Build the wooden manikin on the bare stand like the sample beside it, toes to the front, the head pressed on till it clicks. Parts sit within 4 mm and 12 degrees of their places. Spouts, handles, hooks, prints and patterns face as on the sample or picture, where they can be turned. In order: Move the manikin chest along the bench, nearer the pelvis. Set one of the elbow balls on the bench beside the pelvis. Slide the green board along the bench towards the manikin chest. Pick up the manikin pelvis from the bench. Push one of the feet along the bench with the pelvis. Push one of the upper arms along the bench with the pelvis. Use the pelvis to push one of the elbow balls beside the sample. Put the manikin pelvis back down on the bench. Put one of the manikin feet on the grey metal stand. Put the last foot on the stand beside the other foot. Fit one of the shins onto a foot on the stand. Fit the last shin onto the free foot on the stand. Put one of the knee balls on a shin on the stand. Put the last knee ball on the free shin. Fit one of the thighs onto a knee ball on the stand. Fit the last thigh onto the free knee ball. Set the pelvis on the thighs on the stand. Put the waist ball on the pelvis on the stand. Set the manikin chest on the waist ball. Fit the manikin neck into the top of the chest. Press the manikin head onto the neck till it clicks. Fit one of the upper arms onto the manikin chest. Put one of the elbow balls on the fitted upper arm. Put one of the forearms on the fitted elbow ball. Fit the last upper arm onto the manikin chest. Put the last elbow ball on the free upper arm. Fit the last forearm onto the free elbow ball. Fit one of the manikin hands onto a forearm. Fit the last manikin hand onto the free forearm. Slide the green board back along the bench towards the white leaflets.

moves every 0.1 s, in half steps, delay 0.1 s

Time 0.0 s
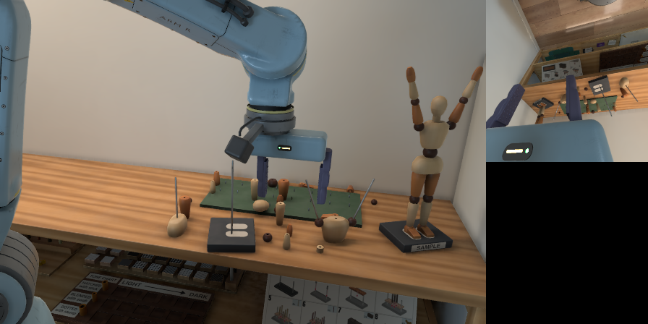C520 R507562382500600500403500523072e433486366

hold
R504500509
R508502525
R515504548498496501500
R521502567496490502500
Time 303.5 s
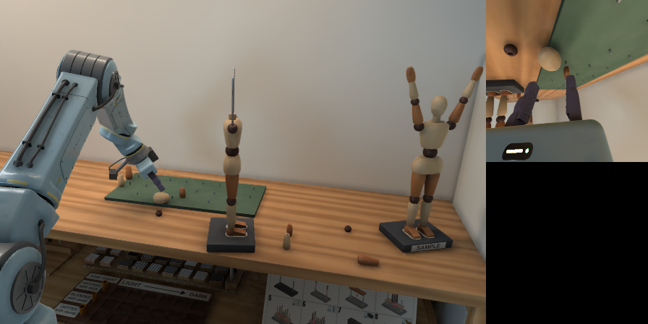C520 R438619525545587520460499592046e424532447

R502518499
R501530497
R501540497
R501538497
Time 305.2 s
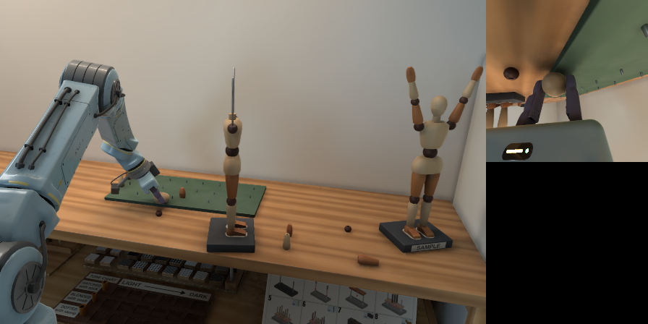C520 R439630524546587520460500592033e424537450

R499490498
R499476498
R500454494499500503500
R501432482498502505500e519454468
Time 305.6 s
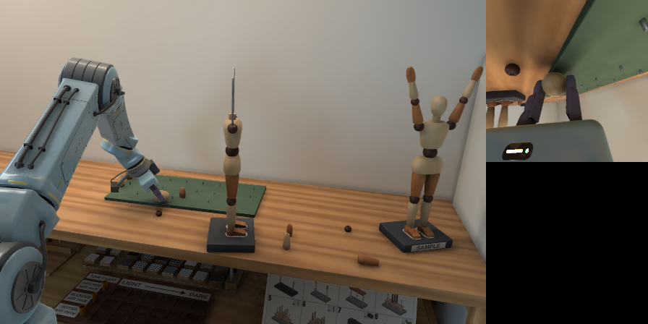C520 R439627523546587520461500592033e424535449

R506412467495506513500
R511404452491512521500
R513404443489516531500
R515404437486518540500
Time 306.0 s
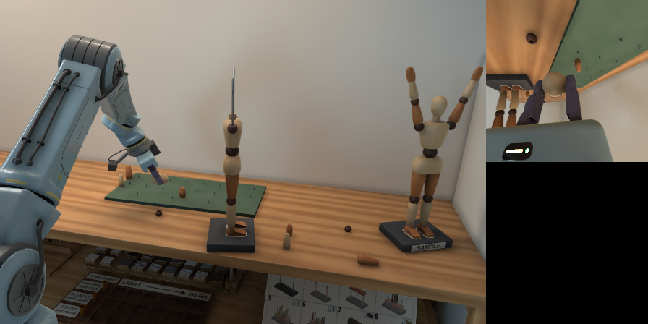C520 R440610517539591515465500594033e429523440

R520406438487520547500
R524406438488522548500
R528406441488522550500
R531406444491522551500e563476442
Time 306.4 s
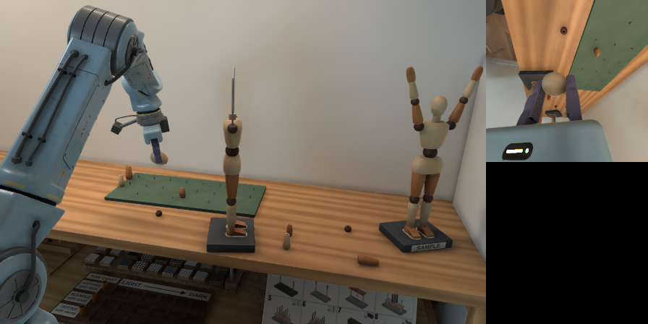C520 R444589503510599503479499598033e441512425

R537406448494522552500e563482442
R544404449495522552500e556486447
R547406457497522551500e552494453
R555406460500524552500e555502456
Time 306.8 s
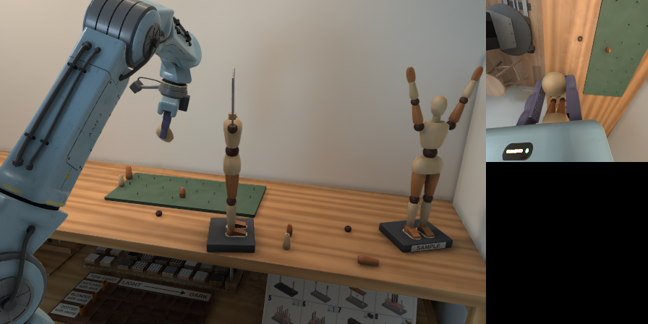C520 R451569492473596499495500600033e453508413

R562406466502524551500
R568408472504522552500
R573414478507520549500
R582420484507520543500
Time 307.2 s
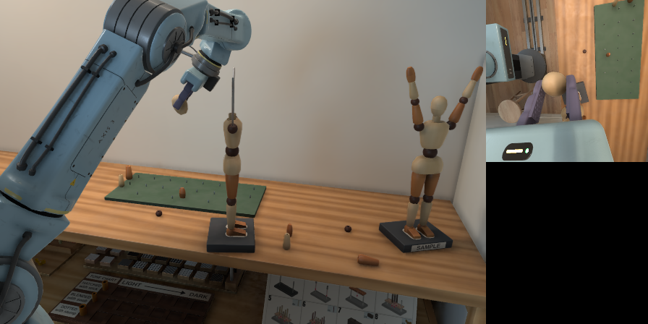C520 R463549484440580507512500599033e465509405

R583438492507516534500
R582460499505510524500
R569488504504506516500
R548518506501504508500
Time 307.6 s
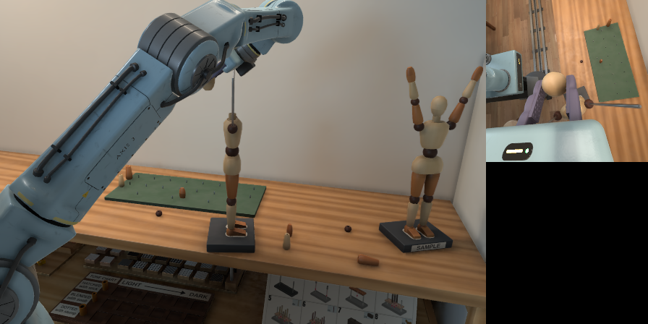C520 R480534482424562518523500597033e476518405

R528534506
R514534503501502502500
R504524500
R500514500
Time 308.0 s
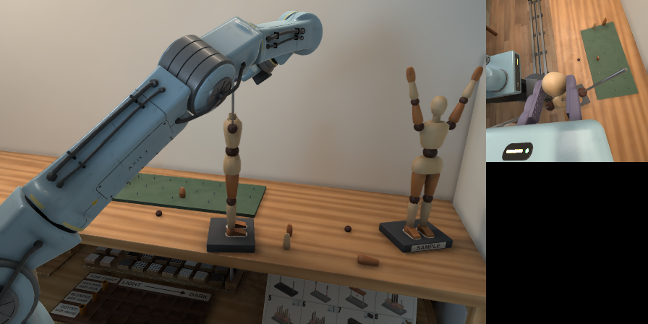C520 R487539483422559520525500597033e481524407

R500508500
R500504500
hold
hold
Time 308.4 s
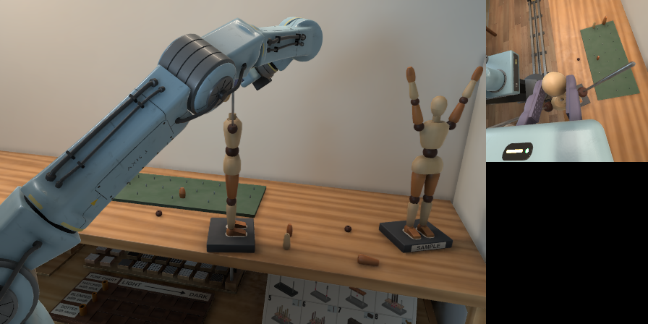C520 R487541483422559521525499597033e481523406

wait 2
R512500493499500503500
R524500486
R525504487500500504500
R516506491500500504500
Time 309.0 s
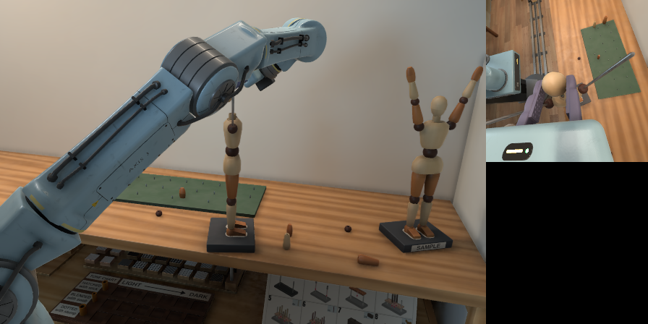C520 R490542481421558521525500597033e483525406

R508508494
R506508498
R500510500
R500514500
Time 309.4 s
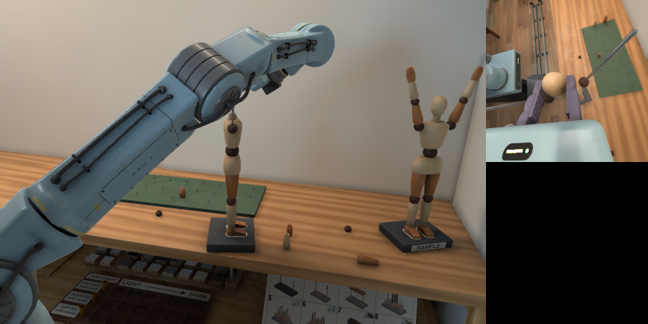C520 R492543480420556521525501597033e485527406

R500510500
R500506500
R500504500
hold
